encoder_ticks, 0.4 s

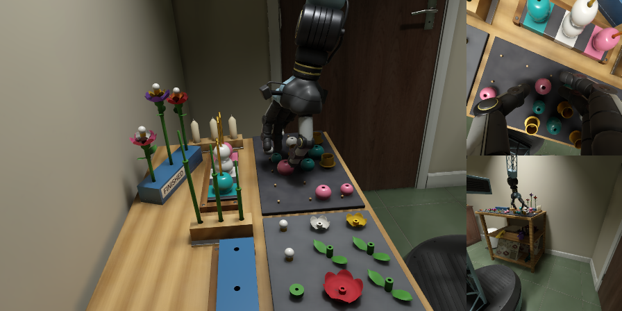R joints 8 41 28 124 97 -16 -29, 634 165 875, 26 8 -96, 51 -86 6, 53, tips 0 -39 176, 30 37 178, 0 38 178, -30 118 162. Torso joints 553. Base. Camera 573 910 1252, 22 -86 -46, -97 -20 -10
2135,2513,2363,3463,3152,1864,1715,53,0,-39,176,30,37,178,0,38,178,-30,118,162,553,0,0,2048

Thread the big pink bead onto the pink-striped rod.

2137,2516,2366,3461,3157,1862,1710,54,0,-39,176,30,37,178,0,37,178,-30,125,157,553,0,0,2048
